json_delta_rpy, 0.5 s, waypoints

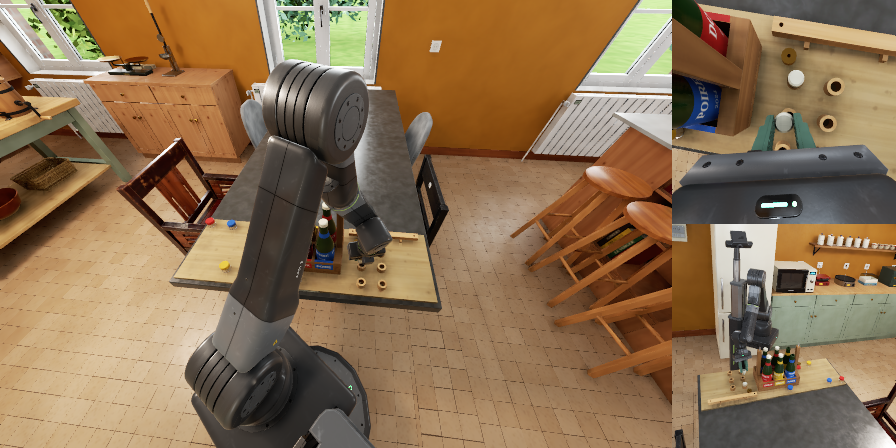R 107 -455 94, 26 -22 -94, -64 -77 0, 26. Base. Head -49 48. Camera -119 -62 763, 44 -50 -74, -75 -66 0

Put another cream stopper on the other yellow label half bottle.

{"arm": {"position": {"x": 77.8, "y": 126.2, "z": 135.6}, "rotation": {"roll": 0.1, "pitch": 0.0, "yaw": -4.8}, "grip": 0.13}, "base": {"forward": -0.1, "left": -0.1, "turn_left": 0.0}, "head": {"pan": 0.1, "tilt": -0.1}}
